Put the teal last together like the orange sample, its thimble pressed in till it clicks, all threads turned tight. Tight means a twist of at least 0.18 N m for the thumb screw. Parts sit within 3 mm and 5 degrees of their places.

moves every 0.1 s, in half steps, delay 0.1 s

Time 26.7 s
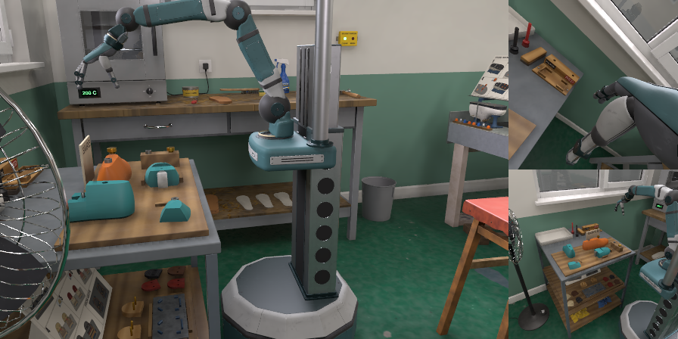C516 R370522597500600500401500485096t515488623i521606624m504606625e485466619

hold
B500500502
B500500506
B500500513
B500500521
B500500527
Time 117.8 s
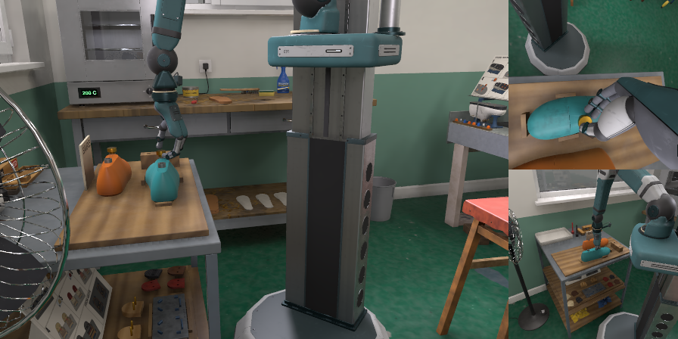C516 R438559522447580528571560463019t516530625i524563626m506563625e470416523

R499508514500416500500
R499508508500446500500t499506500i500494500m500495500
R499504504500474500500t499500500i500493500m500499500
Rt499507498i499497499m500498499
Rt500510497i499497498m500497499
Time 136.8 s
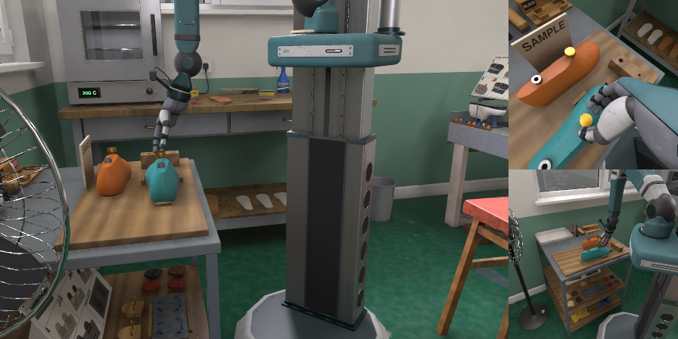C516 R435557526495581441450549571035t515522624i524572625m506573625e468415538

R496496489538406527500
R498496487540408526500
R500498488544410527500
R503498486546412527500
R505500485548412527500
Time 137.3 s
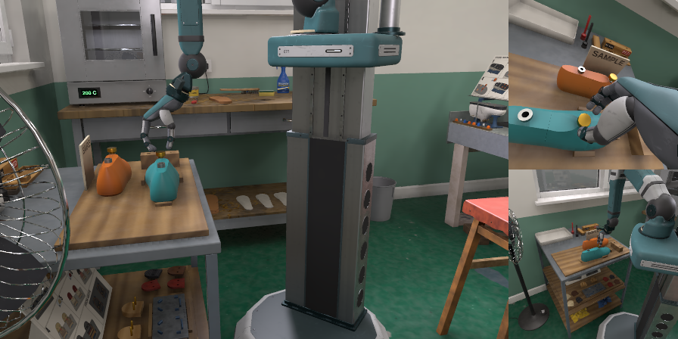C516 R435557525509598480402512513035t515522624i524572625m506572625e468415536

R507502487551414530500
R508502489551418530500
R508502491542434524500
R505504493531454518500
R505512497516476511500
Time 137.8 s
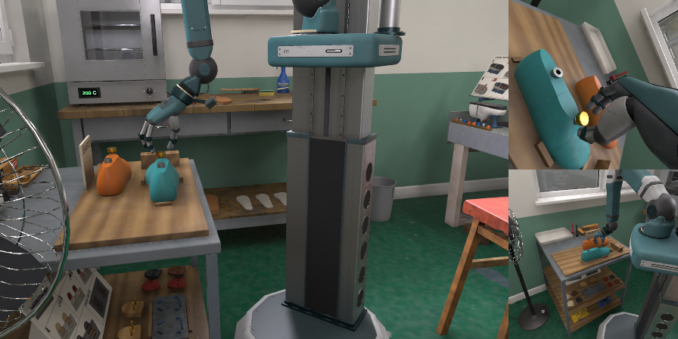C516 R436557524483596522416497446035t515522624i524572625m506572625e467418531

R502518498
R500516498
R500512498500500500500
hold
hold
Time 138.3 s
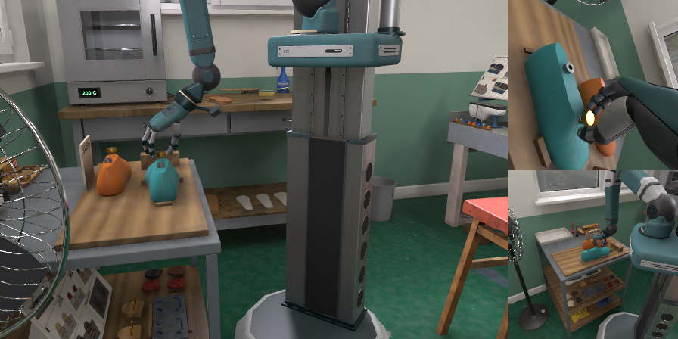C516 R436561523478594525420497441035t515522624i524572625m506572625e465422529

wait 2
R498498500t500505500i500496500m500495500
hold
Rm500495500
Rt500504500i500496500m500495500
Rt500504500m500495500
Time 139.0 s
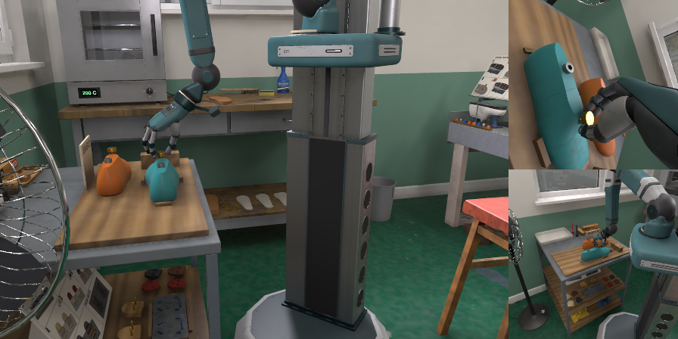C516 R436561523478594525420497441026t515527624i524568625m506567625e465422529

Rt500504500i500496500m500495500
Rt500499500i500496500m501500500
Rt500501499i500501500m500499499
Rt501516495i499495498m500493497
Rt503529489i498488496m499486494
Rt504533487i498484495m499484493
R500504500t504532486m499484492
R500506500498502498500t504533485i497484494m499483492
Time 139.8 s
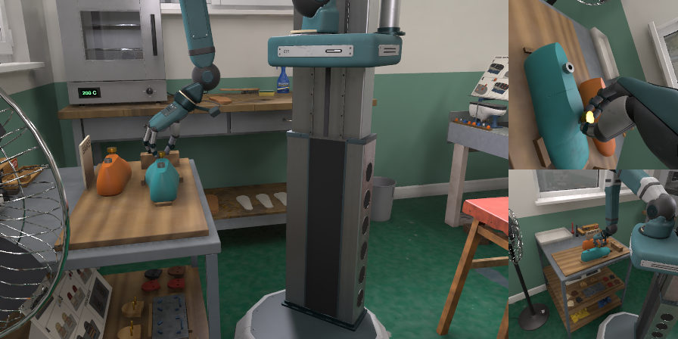C516 R436561523478594525420497441017t515531624i524564625m506563625e465422529

R498504502491512494500t505534484i497484494
R496504501483522491500t505536483i497482493m500482491
R495504503482528488500
R495504503480528488500
R497504504480530490500
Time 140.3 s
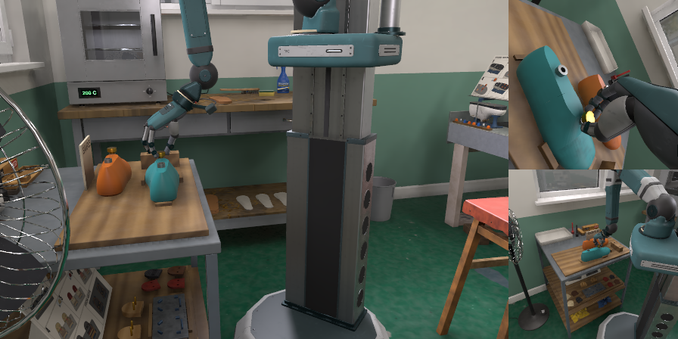C516 R436561523487597518412497452016t514531624i524563625m506562624e465421530

R497504504479530492500
R497506504479530492500
R499506504479530494500
R499506504478530496500
R499506504478532496500
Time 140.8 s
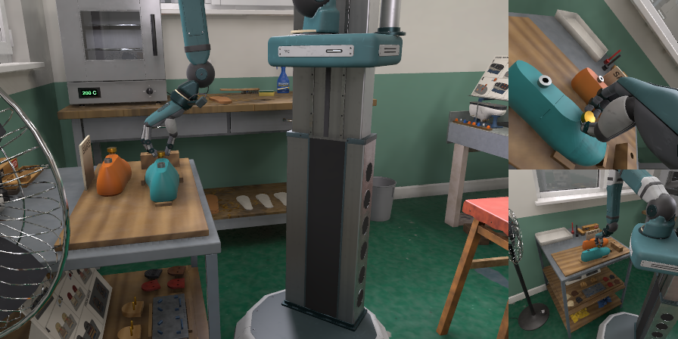C516 R436561524497600502402497478016t514531624i524563625m506562624e465421533

R500506502476532497500t507536482m499483493
R502506502478530500500
R502506502478530500500
R502506502475530501500
R502506502475530503500
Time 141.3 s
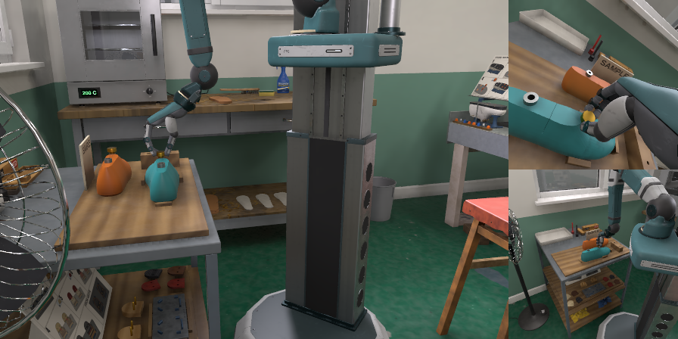C516 R436561524496598482400497507016t515532624i524563625m506561623e464422535

R502506502477526504500m500485494
R500506500485516503500
hold
R498504498
hold
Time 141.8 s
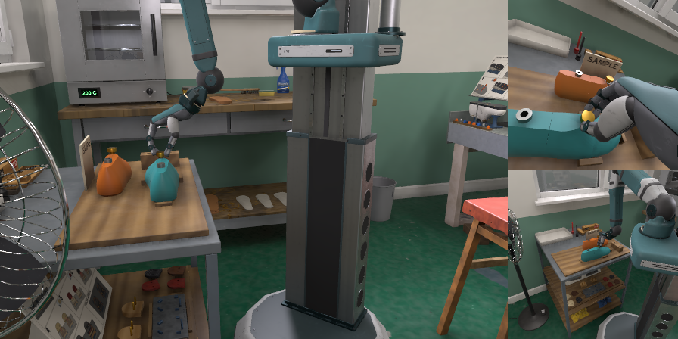C516 R436561525489595469403497525016t516532624i525564625m507561623e463425536

Rt504528489i497485495m499489497
Rt501510497i499495498m499496499
Rt500499500i500501500m500501500
Rt500497500i500503500m501503500
Rt500496500i500505500m501505500
Rt500493500i499507500m500508501
Rt500493500i499504500m499509501
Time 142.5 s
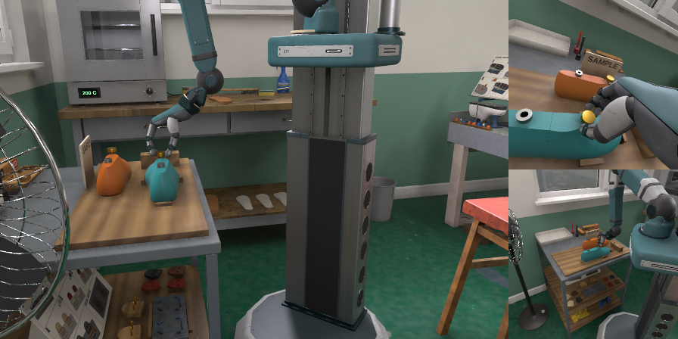C516 R436562524489594469403497525025t515527624i525568625m507566623e462426536

Rt500496500m499504501
R500498500t500499500i500499500m500500501
R500486500t500501500
R500476500t500500501i500501500m500501500
R500478500510488500500m500501500
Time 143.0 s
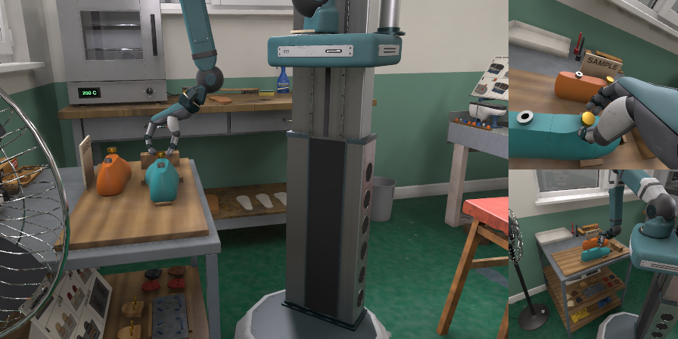C516 R436560524489594469403497525033t515523624i524570625m507570625e463425535

R500490498522474500500t500499500
R499496494534458502500
R500498492542446504500
R500498492546440505500
R501500492546442505500
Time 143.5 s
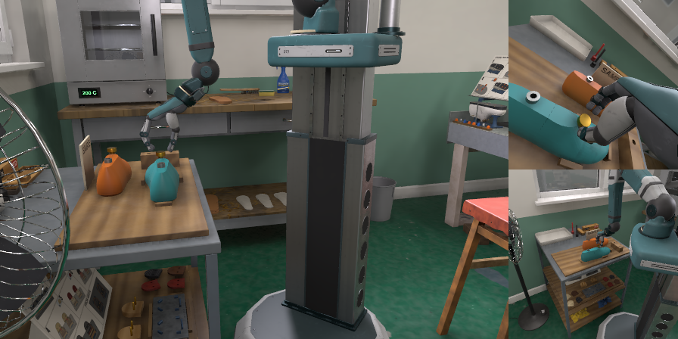C516 R436558524493600494401493489035t515522624i524572625m507572625e466419534

R501500492536452503500
R501502494526464503500
R501508496514480503500
R500516498504494501500
R500516500
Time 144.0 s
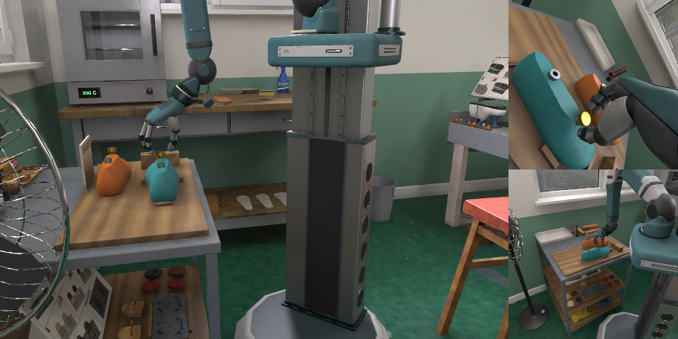C516 R436559524489598517410497456035t515522624i524572625m507572625e467418531

R500512500
R500506500
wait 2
R500500498
R498498498t500505500i500495500m500496500
hold
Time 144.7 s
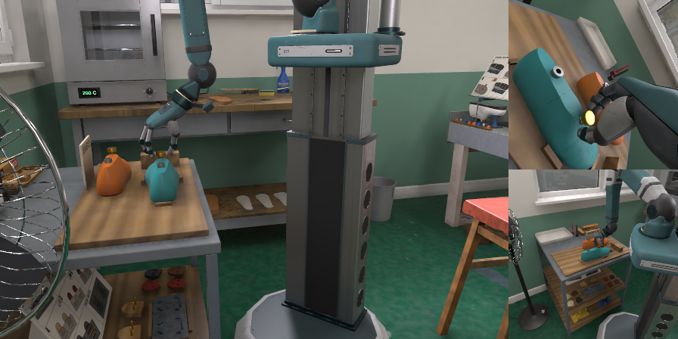C516 R436561524489598516410497456035t515522624i524572625m507572625e466421531

Ri500495500m500496500
Rt500504500i500495500m500496500
Ri500495500m500496500
Rt500503500i500495500m500496500
Rt500499500i500499500m500496500
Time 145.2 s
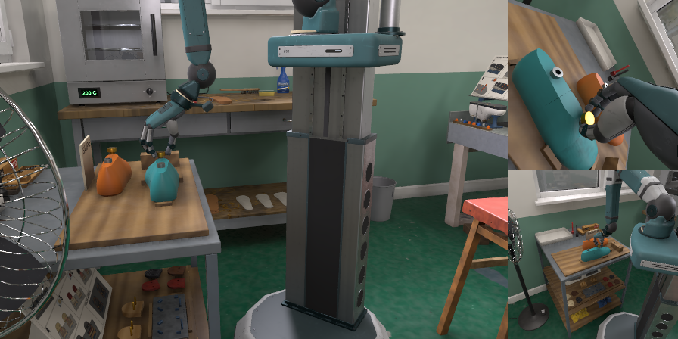C516 R436561523489598516410497456022t515528624i524564625m507565625e466421531

Rm500498500
Rt501514497i499492498m499495498
Rt503528490i498485495m499488494
Rt503528490
R500504500t503527490i497485495m500487495
R500506500t503527489i497484494
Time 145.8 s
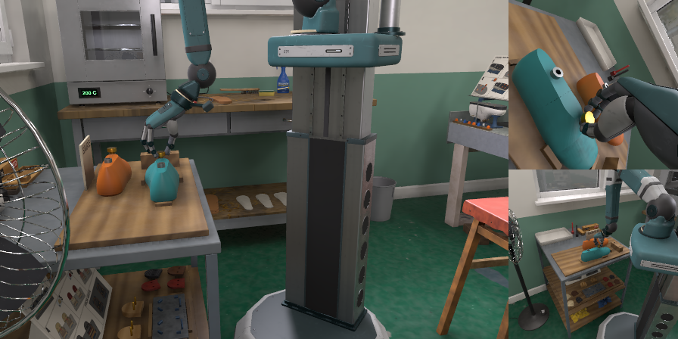C516 R436561523489598516410497456017t515530624i525562625m506562624e466421531

R500506502494510497500t504529488i497483494m499486494
R500506502487520493500t504533486i497481493m499484493
R500506502483524493500t505536483i496480492m499483491
R499504504483524493500m499482491
R499504504483524495500
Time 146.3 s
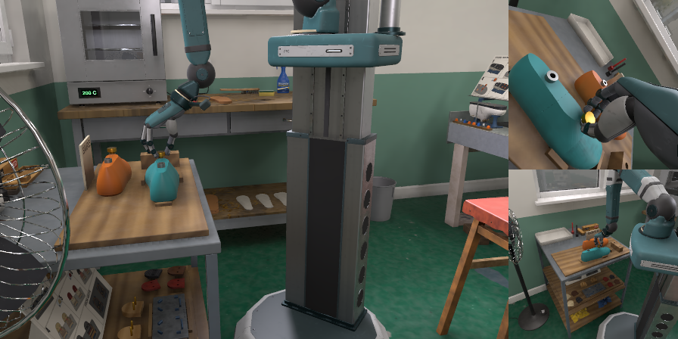C516 R436561523493599509406497467016t513530624i526560625m507562625e465421532

R499506504485524495500t508536483
R499504504491516496500
R500504502496506499500
Rt511536483i494481492
hold
